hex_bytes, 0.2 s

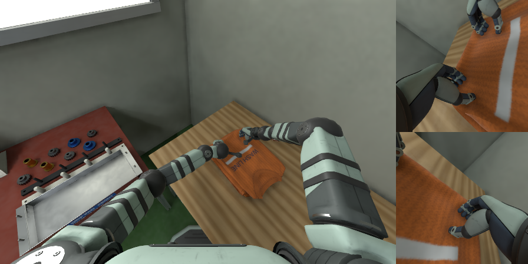R 264 706 498, -5 100 0, -25 -1 97, 36, tips 11 14 105, 18 63 105, 3 62 105, -11 64 102. L 122 704 412, 10 99 0, 1 0 -100, 35, tips 13 -16 105, 18 -63 105, 4 -63 105, -11 -63 101. Base. Head 0 52. Camera 765, 0 79 61, 100 0 0

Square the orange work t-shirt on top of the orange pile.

82C8198028047FD7D88E48188097F08008008008008008008008008007E17FF7FB8078027CD8BC7FD8017F2800800800800800800800800800800800800800800
